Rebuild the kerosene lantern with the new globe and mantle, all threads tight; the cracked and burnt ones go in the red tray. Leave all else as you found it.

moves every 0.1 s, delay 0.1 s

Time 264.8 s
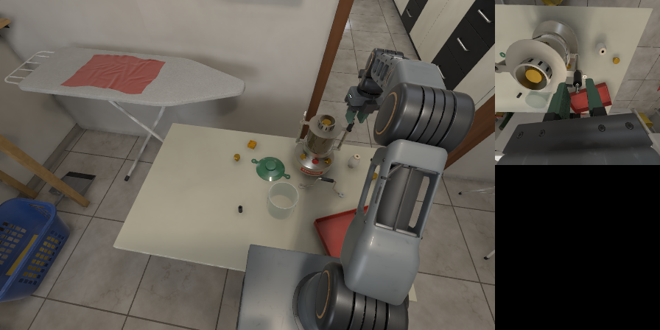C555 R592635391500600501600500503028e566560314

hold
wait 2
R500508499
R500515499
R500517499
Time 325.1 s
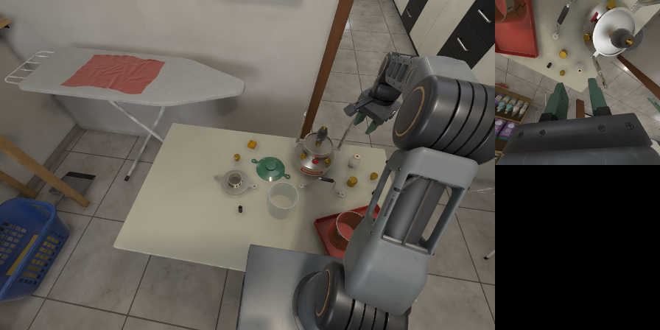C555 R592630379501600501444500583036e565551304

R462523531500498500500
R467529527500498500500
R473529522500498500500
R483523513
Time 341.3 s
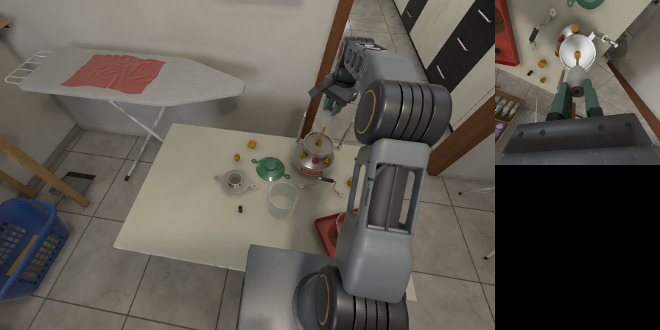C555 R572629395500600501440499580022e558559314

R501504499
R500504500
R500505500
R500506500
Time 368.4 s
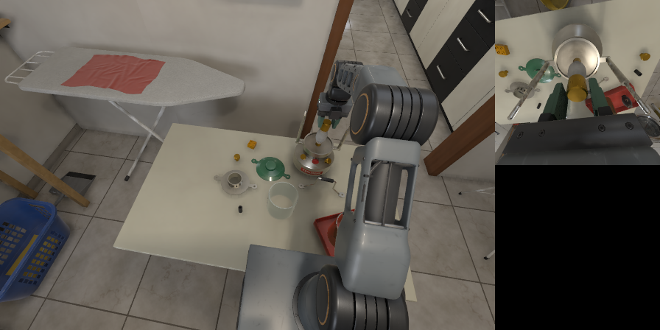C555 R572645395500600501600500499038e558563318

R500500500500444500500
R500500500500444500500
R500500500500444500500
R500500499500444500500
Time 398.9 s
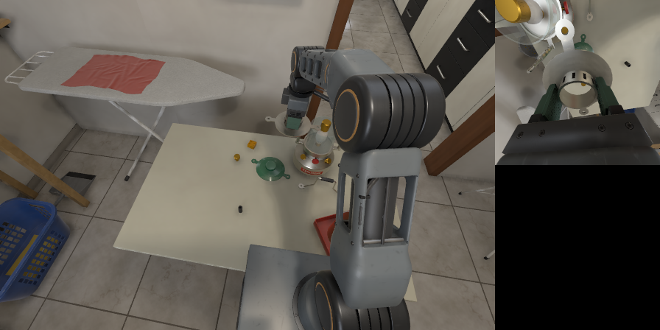C555 R542628385499600500476500403057e545550305

R558487520
R552494518501500500500
R544500515
R529505510
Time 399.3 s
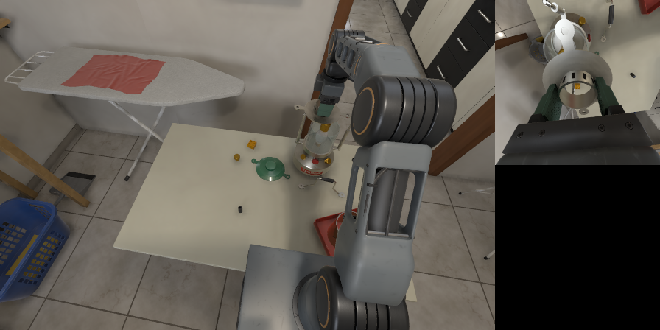C555 R566624393500600500477500403057e554554310

R516508506
R506508502500499499500
R502506500
R501503500500500500500
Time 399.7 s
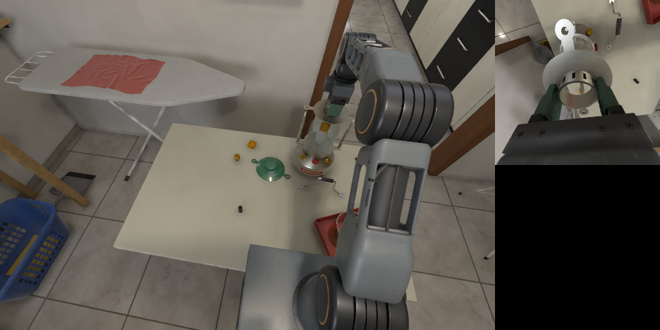C555 R572627395500600500478500402057e558558314

hold
hold
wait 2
R499500500
R499501500
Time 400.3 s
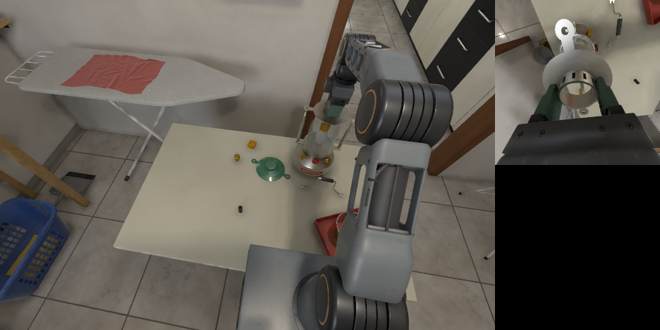C555 R572627395500600500478500403057e558558314

R500503500
R500505500
R500506500
R500506499
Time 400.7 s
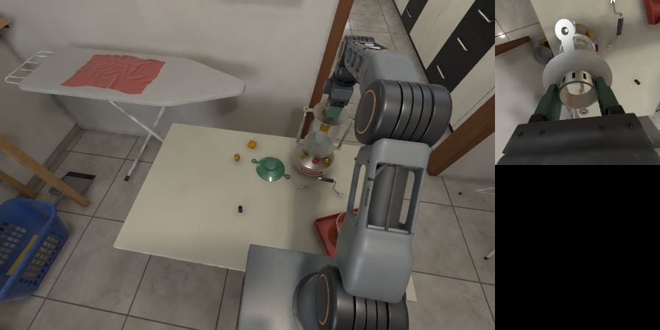C555 R572629395500600500478500403057e558559314

R500505499
R500505500
R500505500
R500506500
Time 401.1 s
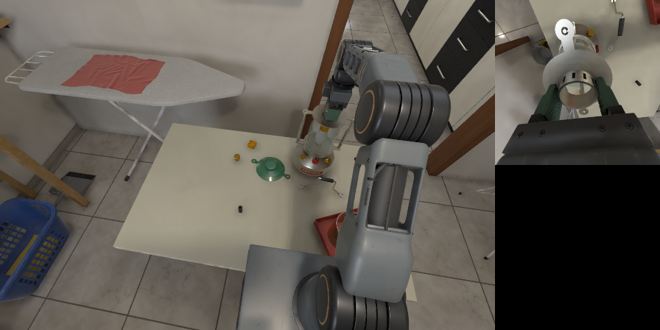C555 R572631395500600500478500403057e558559315

R500505500
R500506500
R500506500
R500505500
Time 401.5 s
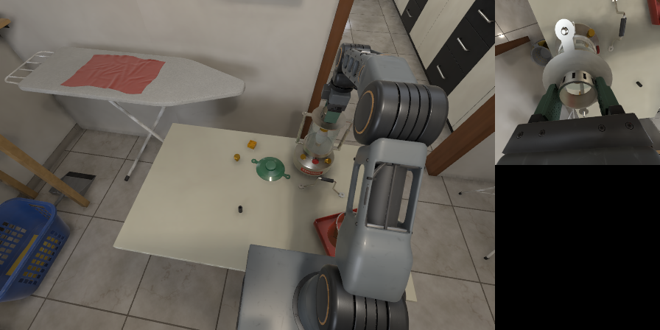C555 R572634395500600500478500403057e558560315

R500505500
R500505500
R500505500
R500505500
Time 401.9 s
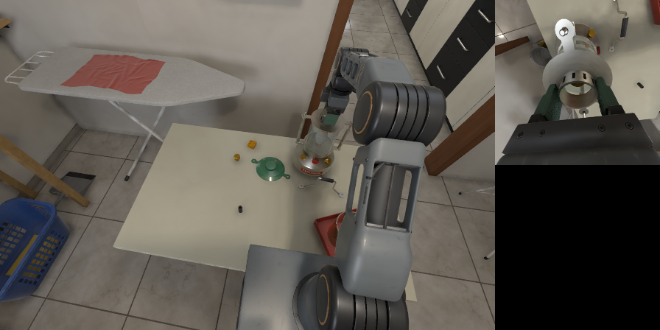C555 R572636395500600500478500403057e558560316

R500505499
R501506500
R501505500
R500505500
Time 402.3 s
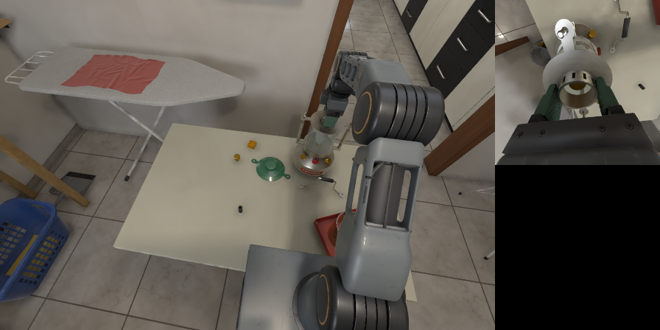C555 R572639395500600500478500403057e558561316

R500505500
R500506500
R500506500
R500505499
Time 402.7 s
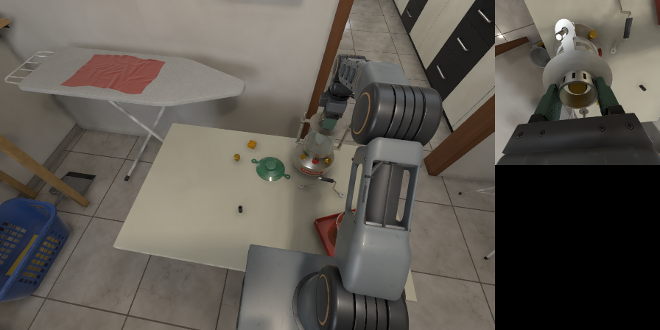C555 R572641395500600500478500403057e558562317

R500505499
R500505500
R500506500
R500505500
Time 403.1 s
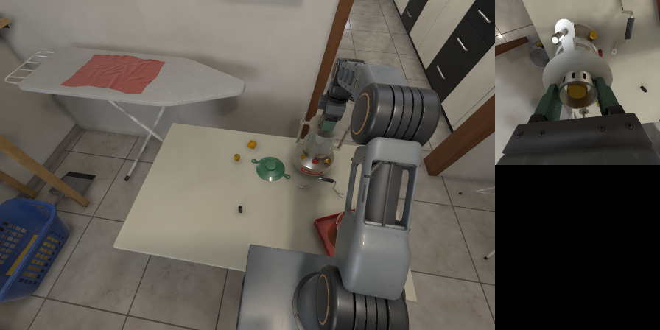C555 R572644395500600500478500403057e558563317

R500500500
hold
hold
hold
hold
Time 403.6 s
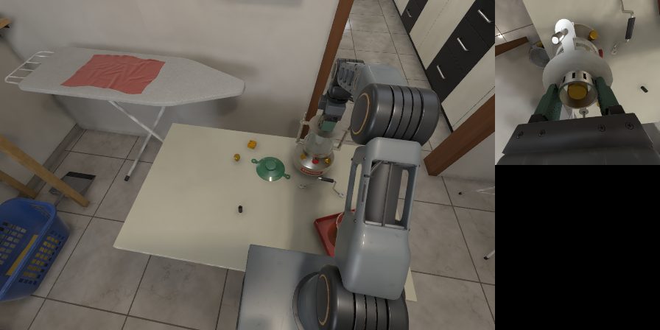C555 R572644395500600501478501403057e558563318

hold
R500500500500500500513
hold
hold
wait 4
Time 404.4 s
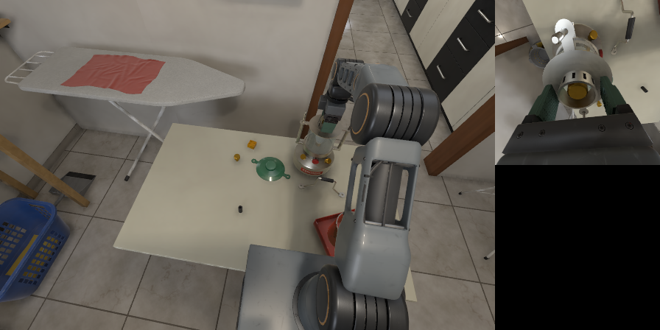C555 R572644395500600500478501403070e558563318

hold
R500487500
R501474499500500500460
R505467496500497500460
R511471492500494500460
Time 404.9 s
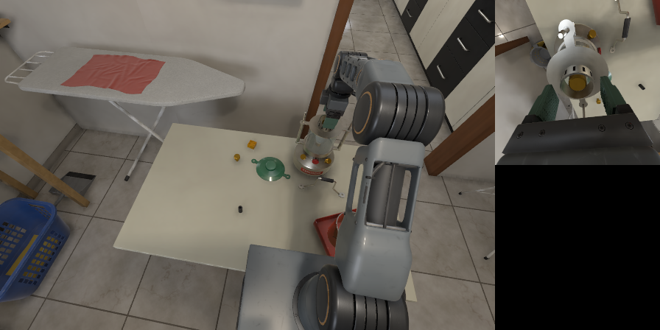C555 R573637395500600501478501402070e558561316

R521477486500491500500
R529485478500488500500
R538495472500487500466
R544503468500487500500
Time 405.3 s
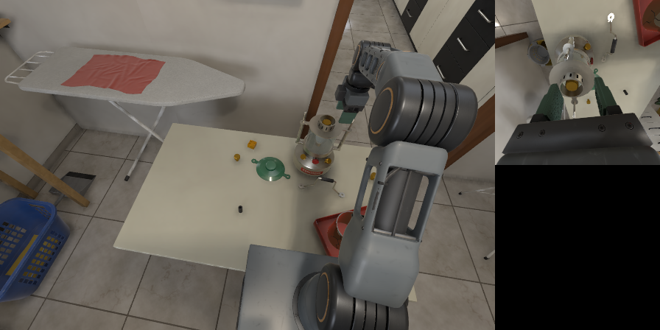C555 R582629388500600501493501400049e561555310

R547513466499488500500
R548520465499489500500
R546528467500489500500
R542533469500489500500
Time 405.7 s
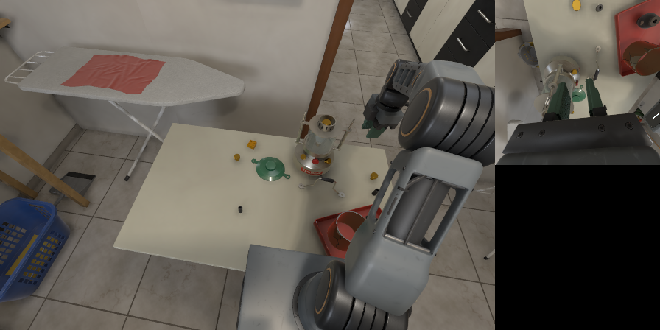C555 R602635373500600501510501400029e568551303

R538538472500490500500
R534542475500491499500
R530546479500491499500
R525550481500491500500
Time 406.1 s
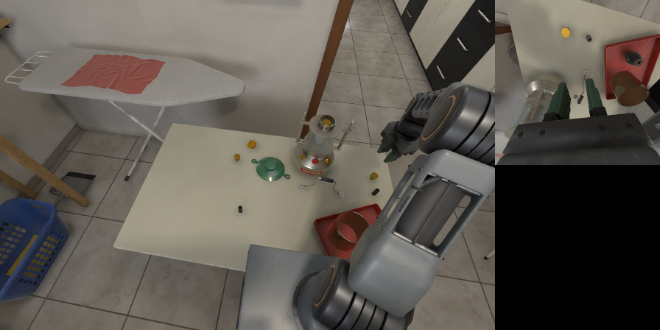C555 R617652362500600501524501403029e577555302

R521553485500492500500
R516553488500493499500
R511552491500494499500
R507548495
